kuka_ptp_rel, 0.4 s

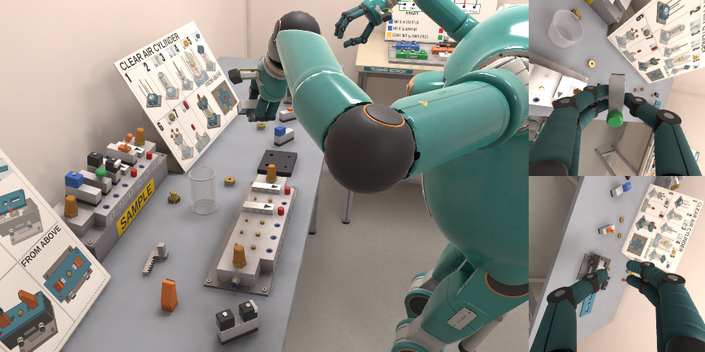R joints 17 67 25 116 92 -78 -21, 455 -355 1074, 59 48 -65, 41 51 75, 26, tips 0 -22 145, 12 21 147, -12 21 147. L joints 59 90 -31 130 -94 58 14, 458 213 1076, 53 -40 -75, 47 -59 66, 14, tips 0 15 145, 12 -16 146, -12 -16 146. Torso joints 472. Base. Camera 60 968 1438, 38 -76 -53, -90 -45 0

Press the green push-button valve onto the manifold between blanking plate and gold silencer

R: GRIP(25.7)
L: PTP_REL {A1 -0.83, A2 2.59, A3 -2.17, A4 -3.74, A5 7.32, A6 8.64, A7 -16.74}
L: GRIP(0.0)
SET_base({forward -0.2, left 0.3, turn_left 0.00})
